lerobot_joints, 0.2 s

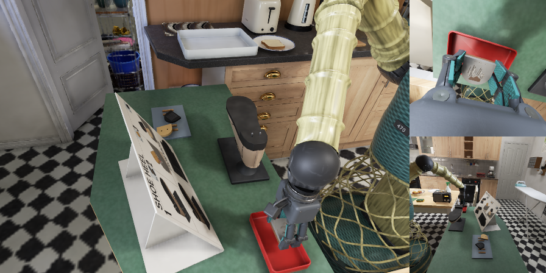R joints 128 -9 46 86 -38 -55 61, 706 235 72, 1 0 -100, 2 -100 0, 59. Torso joints 493. Camera 972 512 636, -16 -75 -65, -98 19 3
{"j1.pos": 127.8, "j2.pos": -8.7, "j3.pos": 46.3, "j4.pos": 86.1, "j5.pos": -38.4, "j6.pos": -54.8, "j7.pos": 60.9, "grip.pos": 53, "t1.pos": 492.5}

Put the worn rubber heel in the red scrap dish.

{"j1.pos": 127.3, "j2.pos": -8.7, "j3.pos": 46.0, "j4.pos": 85.9, "j5.pos": -38.7, "j6.pos": -54.5, "j7.pos": 60.3, "grip.pos": 40, "t1.pos": 492.5}
